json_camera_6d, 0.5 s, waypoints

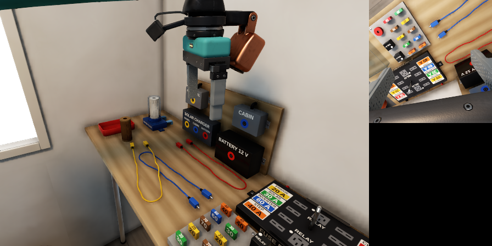R 37 -43 412, 2 90 44, -30 -42 86, 110. Camera 436, 3 -90 -43
{"arm": {"position": [0.037, -0.043, 0.412], "rotation": [-0.953, 0.149, -0.263, -0.301, -0.417, 0.858], "gripper": 0.110}}

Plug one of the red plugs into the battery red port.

{"arm": {"position": [-0.047, -0.055, 0.548], "rotation": [-0.706, 0.685, -0.182, -0.556, -0.375, 0.742], "gripper": 0.110}}
